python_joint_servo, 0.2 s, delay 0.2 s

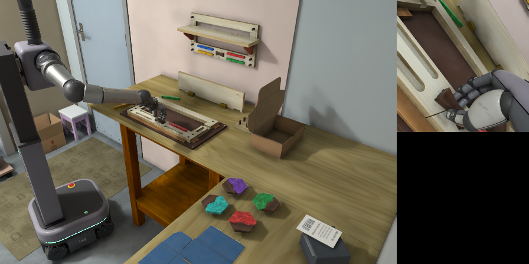R joints 115 93 48 90 -70 -36 -36, 462 -454 923, 7 0 -100, 94 33 7, 10, tips 13 28 104, 20 51 105, 6 49 106, -8 36 47. Torso joints 825. Base. Camera -202 -1716 1728, 49 69 -53, 82 -58 1
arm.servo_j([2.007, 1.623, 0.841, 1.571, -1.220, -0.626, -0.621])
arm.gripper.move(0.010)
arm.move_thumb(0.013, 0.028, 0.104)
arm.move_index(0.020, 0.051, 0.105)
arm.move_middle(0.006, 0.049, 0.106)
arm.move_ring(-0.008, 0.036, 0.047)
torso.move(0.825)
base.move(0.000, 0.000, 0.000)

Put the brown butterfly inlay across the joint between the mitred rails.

arm.servo_j([2.024, 1.642, 0.870, 1.591, -1.258, -0.667, -0.590])
arm.gripper.move(0.021)
arm.move_thumb(0.013, 0.021, 0.104)
arm.move_index(0.020, 0.058, 0.105)
arm.move_middle(0.006, 0.058, 0.105)
arm.move_ring(-0.008, 0.035, 0.048)
